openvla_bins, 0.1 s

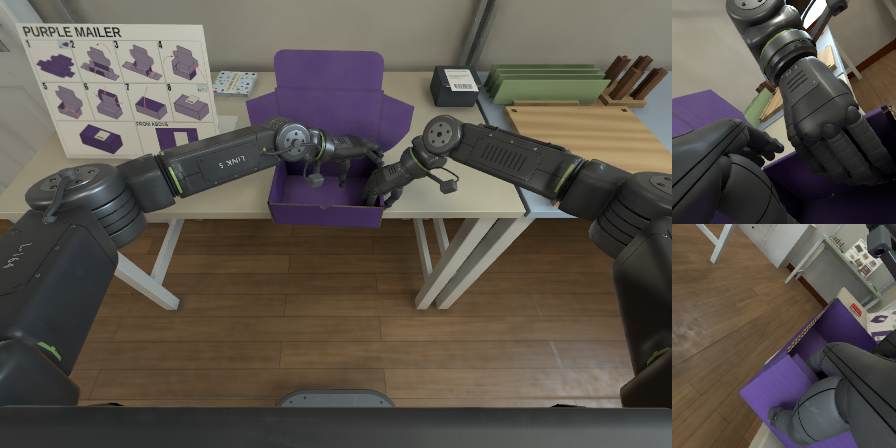R 100 -37 652, -2 57 82, -99 8 -8, 4, tips 14 37 102, 17 54 105, 3 52 104, -10 50 101, -23 51 92. L 56 -114 649, 31 42 85, -86 50 7, 81, tips 13 10 103, 17 -88 105, 3 -89 105, -10 -89 102, -24 -87 86. Base. Head 0 55. Camera 1372, 0 -56 -83

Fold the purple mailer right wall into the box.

128 128 128 128 128 128 0 128 128 128 128 128 128 128 128 128 128 128 128 128 128 128 128 128 128 128 128 128 254 128 128 128 128 128 128 128 128 128 128 128 128 128 128 128 128 128 128 128 128
